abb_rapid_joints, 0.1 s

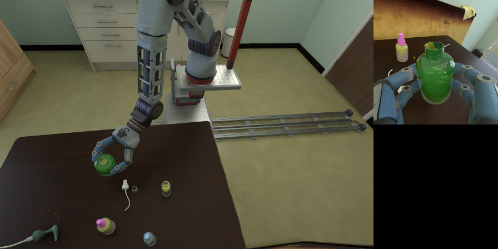R joints 37 42 124 9 -52 69, 790 -421 117, 65 -63 -42, -56 -77 30, 56, tips 19 -36 146, 18 35 146, -18 36 146, -18 -36 146. Torso joints 429. Camera 1097 -205 701, -61 11 -78, 12 99 5
MoveAbsJ [36.6,42.2,124.5,8.6,-52.1,68.7], vmax, fine, tool0;
g_MoveTo 55.6;
Set_thumb [18.5,-36.3,145.9];
Set_index [18.4,35.3,146.2];
Set_middle [-18.4,36.0,146.1];
Set_ring [-18.4,-36.4,145.9];
Set_torso [428.5];

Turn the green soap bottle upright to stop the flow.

MoveAbsJ [39.7,46.4,121.8,3.8,-55.9,79.0], vmax, fine, tool0;
g_MoveTo 40.6;
Set_thumb [18.5,-9.5,138.8];
Set_index [18.4,-3.0,132.5];
Set_middle [-18.4,-2.1,133.1];
Set_ring [-18.4,2.4,132.9];
